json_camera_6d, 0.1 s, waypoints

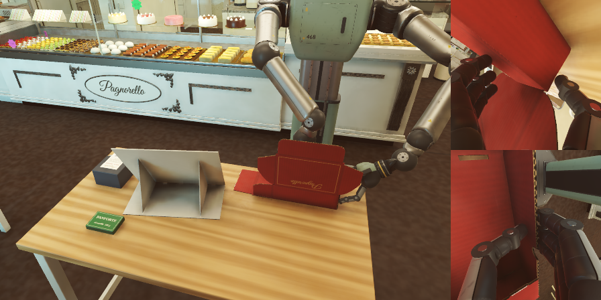R 307 73 1299, 16 47 87, 24 -87 43, 0, tips 0 -6 143, 23 8 146, 0 8 147, -23 8 147. L 402 134 1155, -80 44 42, 25 87 -43, 82, tips 0 50 145, 23 -52 147, 0 -49 147, -23 -49 147. Base. Camera 1642, -3 -83 -55
{"right": {"position": [0.307, 0.073, 1.299], "rotation": [-0.957, -0.142, 0.254, 0.243, -0.870, 0.429], "gripper": 0.000, "thumb": [0.000, -0.006, 0.143], "index": [0.023, 0.008, 0.146], "middle": [0.000, 0.008, 0.147], "ring": [-0.023, 0.008, 0.147]}, "left": {"position": [0.402, 0.134, 1.155], "rotation": [0.554, 0.241, 0.797, 0.246, 0.867, -0.433], "gripper": 0.082, "thumb": [0.000, 0.050, 0.145], "index": [0.023, -0.052, 0.147], "middle": [0.000, -0.049, 0.147], "ring": [-0.023, -0.049, 0.147]}, "base": [0.000, 0.000, 0.000]}

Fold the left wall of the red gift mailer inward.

{"right": {"position": [0.307, 0.077, 1.304], "rotation": [-0.957, -0.144, 0.253, 0.244, -0.871, 0.426], "gripper": 0.000, "thumb": [0.000, 0.009, 0.137], "index": [0.023, -0.011, 0.135], "middle": [0.000, -0.015, 0.134], "ring": [-0.023, -0.013, 0.136]}, "left": {"position": [0.409, 0.138, 1.153], "rotation": [0.537, 0.204, 0.819, 0.362, 0.821, -0.442], "gripper": 0.098, "thumb": [0.000, 0.059, 0.145], "index": [0.023, -0.057, 0.147], "middle": [0.000, -0.057, 0.147], "ring": [-0.023, -0.056, 0.147]}, "base": [0.000, 0.000, 0.000]}
